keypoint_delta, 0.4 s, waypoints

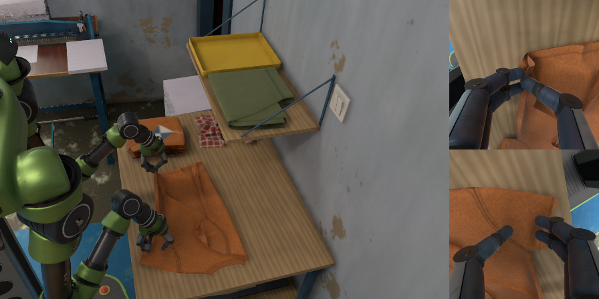R -157 1154 717, 1 100 0, -100 1 0, 30, tips 0 -24 146, 12 23 147, -12 23 147. L -204 1145 1059, 1 100 0, 99 -1 17, 0, tips 0 4 140, 12 -8 144, -12 -6 143. Base. Camera 2057, 4 70 72, 100 -6 0

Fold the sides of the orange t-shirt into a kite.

R480518492503501507495501493t500500500i500500500m500500500 L500500500t500486493i500513495m500511495 B500500500
